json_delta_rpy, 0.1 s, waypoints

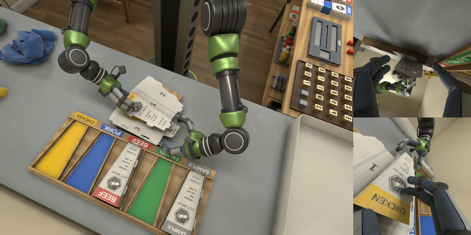R 524 283 84, 6 96 -28, 58 19 79, 34, tips 0 -55 145, 12 -1 140, -12 -6 137. L 501 431 44, -9 -86 -51, 97 5 -25, 90, tips 0 54 146, 12 -53 147, -12 -54 147. Base. Camera 722 564 676, -40 -21 -89, -59 80 7

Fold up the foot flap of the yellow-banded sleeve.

{"right": {"position": {"x": -0.9, "y": 0.1, "z": -2.6}, "rotation": {"roll": -0.2, "pitch": 0.4, "yaw": -0.4}, "grip": 0.33, "thumb": {"thumb_x": 0.0, "thumb_y": -5.9, "thumb_z": -1.2}, "index": {"index_x": 0.0, "index_y": 0.4, "index_z": -0.3}, "middle": {"middle_x": 0.0, "middle_y": 5.0, "middle_z": 4.0}}, "left": {"position": {"x": -1.9, "y": -16.5, "z": 16.0}, "rotation": {"roll": 2.6, "pitch": -1.0, "yaw": -7.0}, "grip": 0.72, "thumb": {"thumb_x": 0.0, "thumb_y": -0.1, "thumb_z": 0.1}, "index": {"index_x": 0.0, "index_y": 0.1, "index_z": 0.1}, "middle": {"middle_x": 0.0, "middle_y": -0.6, "middle_z": 0.0}}, "base": {"forward": 0.5, "left": 0.1, "turn_left": 0.0}}
